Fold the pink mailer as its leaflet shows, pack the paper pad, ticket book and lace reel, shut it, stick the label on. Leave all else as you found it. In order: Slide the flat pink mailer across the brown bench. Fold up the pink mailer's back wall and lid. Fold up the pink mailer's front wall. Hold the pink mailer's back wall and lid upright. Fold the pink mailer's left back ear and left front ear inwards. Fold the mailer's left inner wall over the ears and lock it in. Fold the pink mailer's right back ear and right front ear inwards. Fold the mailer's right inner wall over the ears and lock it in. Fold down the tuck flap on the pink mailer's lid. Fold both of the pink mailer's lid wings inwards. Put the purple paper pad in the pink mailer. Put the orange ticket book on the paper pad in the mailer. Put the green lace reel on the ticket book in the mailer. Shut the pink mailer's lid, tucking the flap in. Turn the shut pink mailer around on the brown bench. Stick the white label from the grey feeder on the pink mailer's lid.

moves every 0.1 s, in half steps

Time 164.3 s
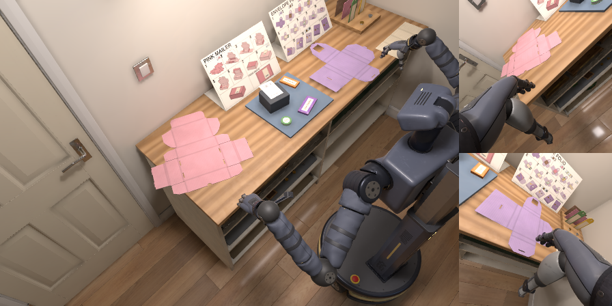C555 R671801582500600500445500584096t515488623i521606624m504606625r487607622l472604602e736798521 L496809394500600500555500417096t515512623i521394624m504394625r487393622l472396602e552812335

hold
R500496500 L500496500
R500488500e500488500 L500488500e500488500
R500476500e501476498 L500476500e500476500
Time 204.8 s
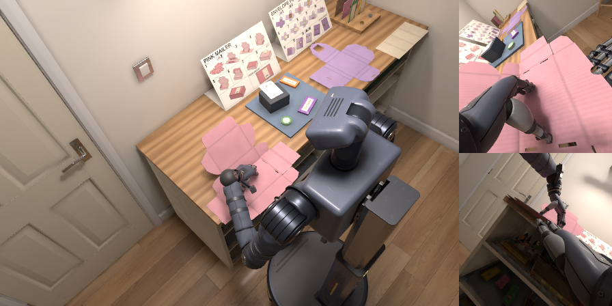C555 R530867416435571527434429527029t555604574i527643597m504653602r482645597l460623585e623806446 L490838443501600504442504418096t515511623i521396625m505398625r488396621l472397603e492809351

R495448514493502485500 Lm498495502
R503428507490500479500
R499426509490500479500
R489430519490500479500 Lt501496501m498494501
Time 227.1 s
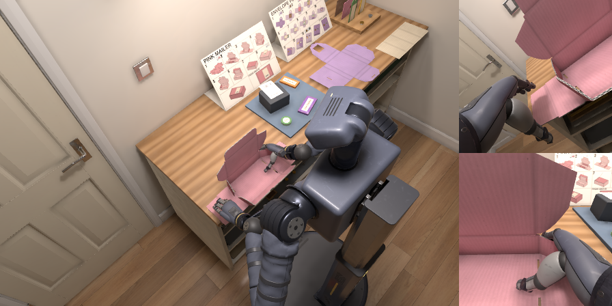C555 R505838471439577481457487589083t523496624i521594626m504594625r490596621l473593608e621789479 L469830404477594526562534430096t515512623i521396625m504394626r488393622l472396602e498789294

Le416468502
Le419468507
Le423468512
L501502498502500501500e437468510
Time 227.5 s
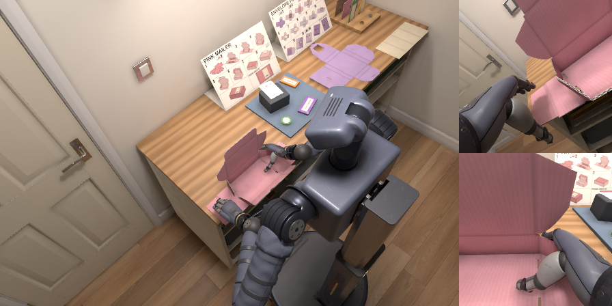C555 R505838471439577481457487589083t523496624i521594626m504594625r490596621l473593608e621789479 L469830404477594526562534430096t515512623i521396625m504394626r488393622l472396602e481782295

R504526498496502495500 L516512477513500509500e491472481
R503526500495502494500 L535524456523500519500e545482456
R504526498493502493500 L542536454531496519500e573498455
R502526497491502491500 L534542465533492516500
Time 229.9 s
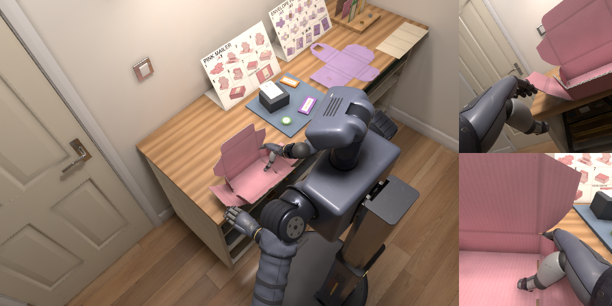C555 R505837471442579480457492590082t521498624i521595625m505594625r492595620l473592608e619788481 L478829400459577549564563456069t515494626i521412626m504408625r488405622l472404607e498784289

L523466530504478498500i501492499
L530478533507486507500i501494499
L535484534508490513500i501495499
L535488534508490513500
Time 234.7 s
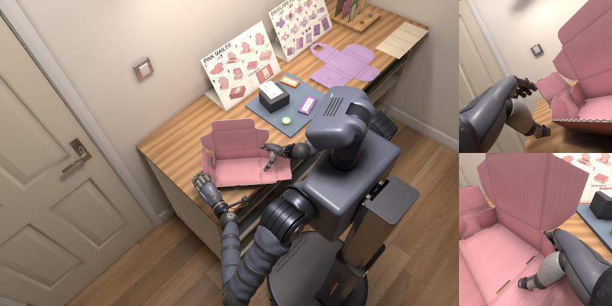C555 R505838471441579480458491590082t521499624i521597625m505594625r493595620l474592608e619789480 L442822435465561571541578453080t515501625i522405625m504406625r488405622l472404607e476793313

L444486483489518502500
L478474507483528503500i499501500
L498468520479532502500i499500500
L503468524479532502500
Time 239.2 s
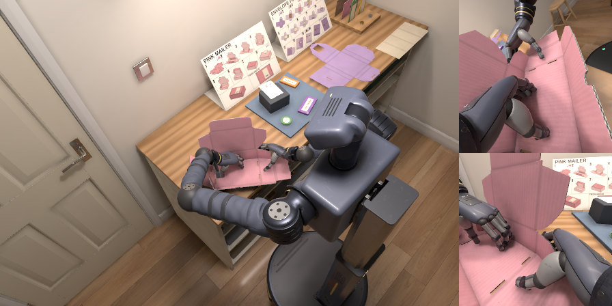C555 R506837472434573485457480588080t526499624i521595626m504594625r488589622l473592608e624789478 L471838459500600502412501452079t513501624i521406625m502409625r488405622l472406607e443752382

R528510519 L534518472494474501500t503497501m502493502l501499499
R526510518 L535518471494474501500
R525510520 L534518472496476499500t504497501m503493502
R522510520t489498500i500501500m500502500r500508500l499506498 L535518471496476499500m503493501l500499500
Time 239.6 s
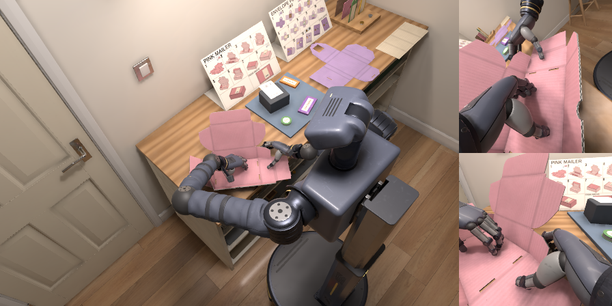C555 R510837475433573485458479588080t526500624i521594625m504594625r488589622l473592608e628787478 L476838455500600503423501436080t514501624i521406625m502406626r488405622l473405606e440747378

R521510519 L537518472496476499500m504494501
R521510519i500501500e514484508 L537518472494476498500
R519508518l500502499 L536518474494478498500t506497501m503498501
R516508516t491498500i500501500m500501500 L532518476494482498500m503500500
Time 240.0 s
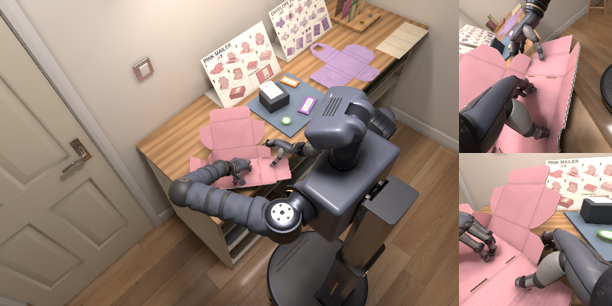C555 R513837478433573485458479588083t526498624i521596625m504596625r487597622l472596607e631784480 L483838452499600502436501423083t512501624i521406625m504400626r488405622l472404607e440736382

R512510511t490498500 L530516477495486497500t505495501i500502500m501500500
R510510510t488499500 L525516478495486497500t504491501i500504501m500502500e526464550
R509508509t487499500 L518516481497486498500t505485501i500507501m500503500e511490520
R508510510t485500500 L514516483496488499500e498510499
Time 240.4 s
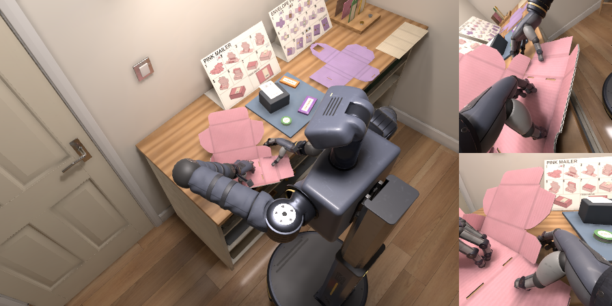C555 R515837479433573485458480588085t527496624i521596625m504596626r487597622l473596607e632783480 L486838449500600502444502417081t507500624i521408626m504401625r488405622l472404607e445727391

R508510510t483500500 L515516481496488499500t508487501i500504500
R509510509t482501499 L517516483497488498500t508495501i500502500m500503500
R509510509t480502499 L518518481497490498500t509500501i501501500
R510510510t479503499 L520516482497490498500t509502501i501500500
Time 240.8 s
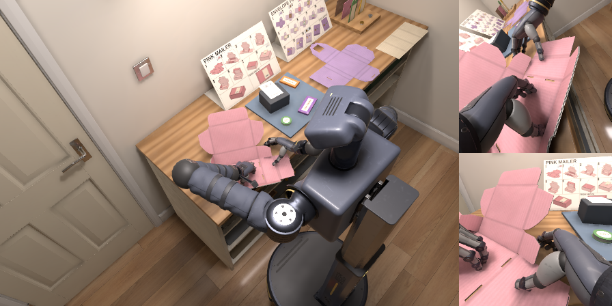C555 R516837480433573485458480588086t525495624i521596625m504596626r487597622l473596607e633782480 L488838447499600502450501413073t506494624i520408625m504403625r488405622l472404607e445726391

Rt477503499 L516516484497492498500t509503501i501499500
Rt476504498 Lt509504501
Rt475504498 Lt509505501
Rt475505497
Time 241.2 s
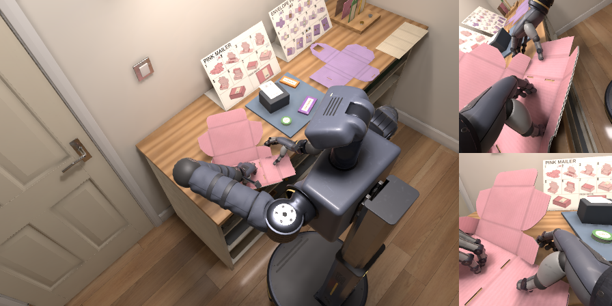C555 R516837480433573484458480588086t521496624i521596625m504596626r487597622l473596607e633781480 L490838446498600502453501412073t506494624i520408625m504403625r488405622l472404607e445726391

Rt474505497 Li501498500
R506516509t473506497 Le492522487
Lt509506500e488532479
Rt474506497 Le486534475
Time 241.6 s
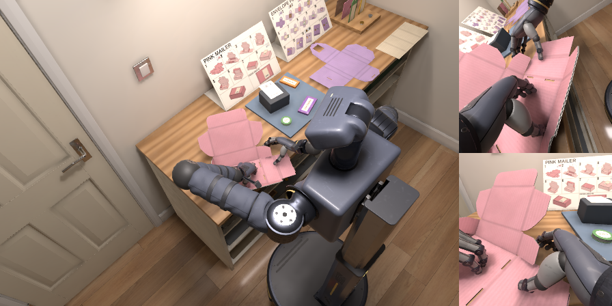C555 R516836480433573484458481589085t519496624i521596625m504596626r487597622l473596607e633782480 L490838446498600502453501412073t506494624i520408625m504403625r488405622l472404607e444727390

Rt474506497 Le485534472
Rt474506497 Lt509506501e487534474
Rt474506497 Le488534475
Rt473506497 Le488536472
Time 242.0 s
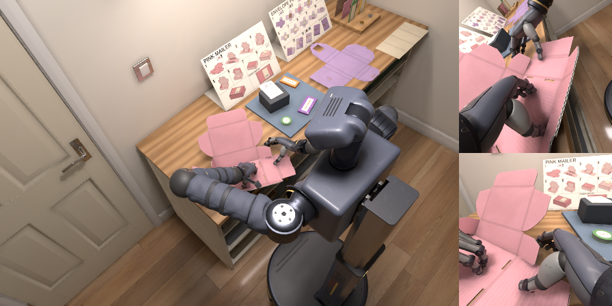C555 R516836480433573484458481589085t518497624i521596625m504596626r487597622l473596607e633782480 L490838446498600502453501412073t506494624i520407625m504404625r488405622l472404607e442732385

Le489540470
Rt473506496 Le490544469
Le489546463
Le490552459
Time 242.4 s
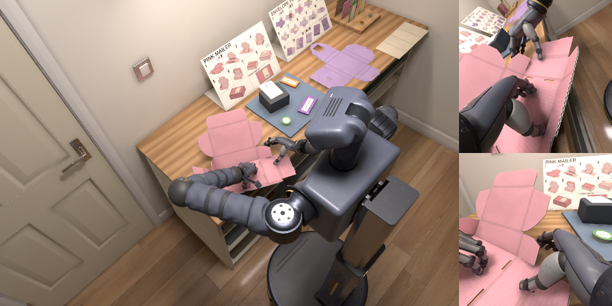C555 R516836480433573484458481589084t517497624i521596625m504596626r487597622l473596607e633782481 L490838446498600501453501412074t506494624i520407625m504404625r488405622l472404607e439738379

Le492556455
Le494560452
Le498566450
Rt475506497 Le502570448
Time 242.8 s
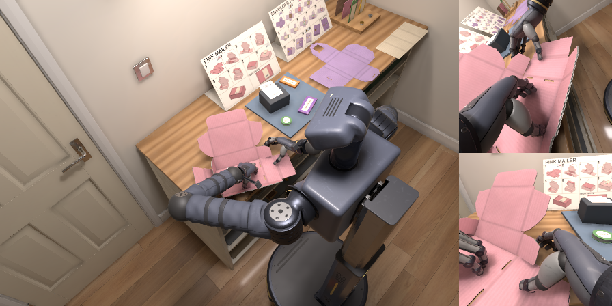C555 R516836480433573484458481589084t517497624i521596625m504596626r487597622l473596607e633782481 L490838446499600501453501412074t506495624i521407625m504404625r488405622l472404607e438748371

Le508572447
Rt475505497 Le515576447
Le519576448
Le525578449
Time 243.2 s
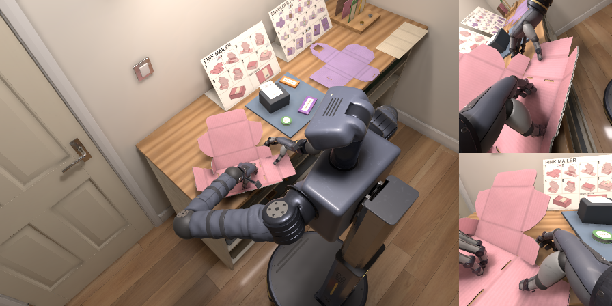C555 R516836480433573484458481589085t517497624i521596625m504596626r487597622l473596607e633781481 L490838446499600501453501412074t506495624i521406625m504404625r488405622l472404607e441762361

Le533578452
Rt475505497 Le538576456
Rt476505497 L500518493e538568463
Le526542477
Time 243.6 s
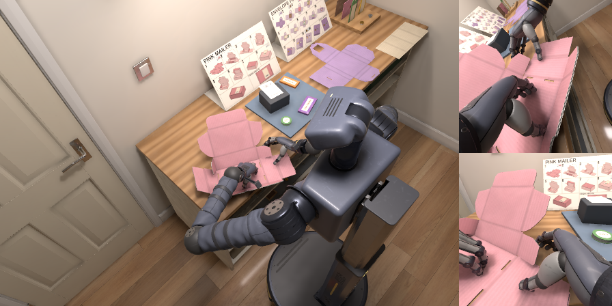C555 R516836480433573484458481589084t517497625i521596625m504596626r487597622l473596607e633782481 L491838446499600501453501412074t507495624i521406625m504404625r488405622l472404607e447776354

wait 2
Rt476505497
hold
R506508509t477505497 L500512493
R506488509 L500506493
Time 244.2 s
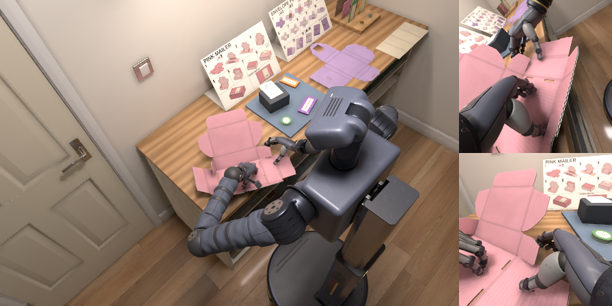C555 R516836480434573484458481589084t515498625i521596625m504596626r487597622l473596607e633781481 L491838446499600501453501412074t507494624i521406625m504404625r488405622l472404607e448778353

R497472522511498498500 L493502493497506498500t508507500i500499500m500499500r500499500l500499500
R481468548514496498500t487501498 L484502491497520498500t506511500i500494500m500495501r500495500l500496498
R476472549513498499500t506497501 L478502490500532497500t502515499i500493500m500492500r500490500l500493496
R486486527t515496502 L475504490500536497500t501513498i500493499m500491500r500490500
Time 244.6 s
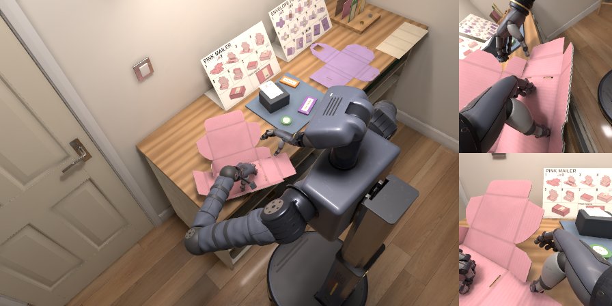C555 R513830488435575488456476587081t497500622i521596625m504596626r487597622l473596607e631778484 L488838445500600500441500419088t514504625i521400625m504400625r488399622l473402605e446774353

Rt517497502 L475504490498536499500t502510498i500495499m500492500l499494497
L477502491498536499500t501504499i500495499m500495501
Rt505499500 L479502492498536499500t500501500l499496498
L479502492497536500500
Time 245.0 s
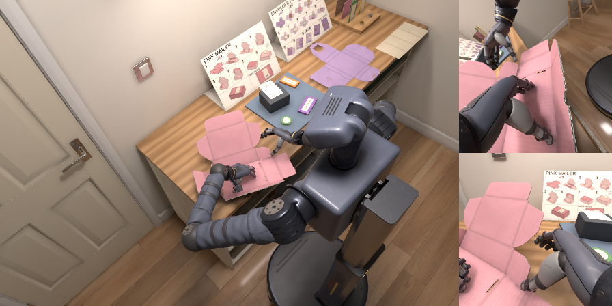C555 R513829488435575489457475586084t514497624i521596625m504596626r487597622l473596607e631778484 L483838443501600500422501438096t515513623i521394624m504390625r488393622l472396602e445772356

Rt501500500 L479502492499536502500m500502500
L476502493500536500500m500504500
L479506488498536499500
L484512481498534499500m500504501
